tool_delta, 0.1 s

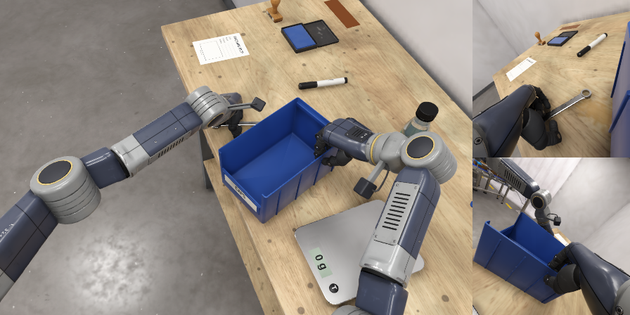R 175 687 484, -21 95 23, -63 -31 71, 0, tips 15 37 124, 21 51 125, 4 52 124, -13 51 122, -28 54 110. L 4 801 663, 23 97 1, -8 3 -100, 14, tips 17 -26 106, 17 -68 107, 6 -44 74, -10 -40 66, -22 -39 60. Camera 797, -1 82 58, 100 1 0

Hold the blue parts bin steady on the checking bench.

R499501500500500500500t501514495i499493497m500499500r501498499l501498499 L499500503500500500495t499497501i500505500m500500500r499500500l501500500
